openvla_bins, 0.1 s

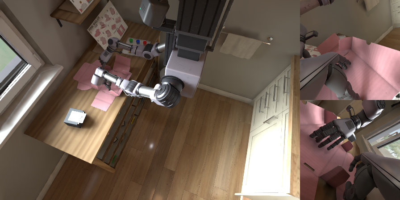R -395 -310 1550, -38 41 83, -46 70 -55, 15, tips 15 25 109, 23 68 109, 5 44 74, -11 40 66, -27 38 59. L -312 -134 1514, 5 45 89, -52 78 -36, 96, tips 15 12 123, 26 -105 125, 5 -97 125, -16 -106 122, -40 -102 103. Base. Camera 1286, -2 -47 -88

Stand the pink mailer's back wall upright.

129 130 132 130 130 127 40 128 128 128 128 128 128 128 128 128 128 128 128 128 128 128 128 128 128 128 128 128 255 128 128 128 128 128 128 128 128 128 128 128 128 128 128 128 128 128 128
